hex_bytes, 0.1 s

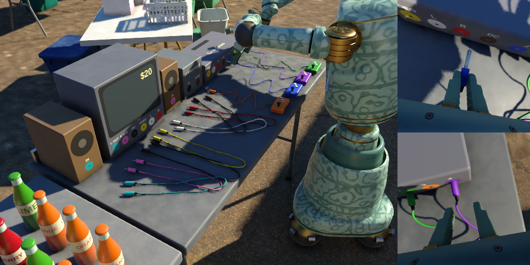R 252 726 1781, -32 92 20, 54 0 84, 32. L 143 730 1573, -30 93 19, 50 -1 87, 11. Base. Camera 804, -3 59 81, 100 4 0

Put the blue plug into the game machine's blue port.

7758577C4800800800B4B80C9278207F77F8821FFE800800800
